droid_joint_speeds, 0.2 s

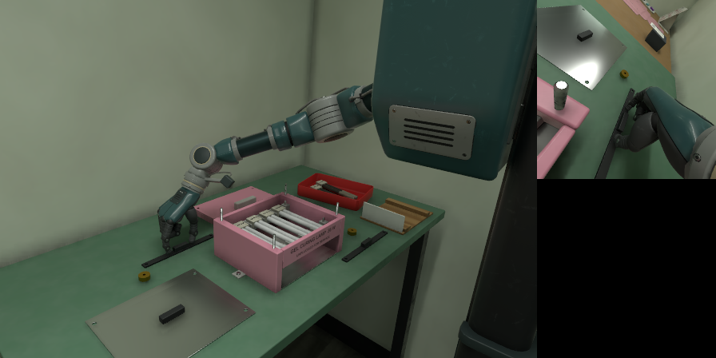R joints 58 7 -82 45 99 -50 -65, 585 95 822, 0 -1 -100, 4 100 -1, 35, tips 15 13 124, 15 81 125, 6 43 74, -10 41 66, -21 38 59. Torso joints 807. Camera -114 592 1322, 60 -71 -36, -76 -65 3

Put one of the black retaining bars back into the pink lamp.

[0.00, 0.00, 0.00, 0.00, 0.00, 0.00, 0.00, 0.70, 0.000, 0.025, 0.000, 0.000, -0.021, 0.000, 0.000, 0.000, 0.000, 0.000, 0.000, 0.000, 0.000, 0.000, 0.000, 0.000]
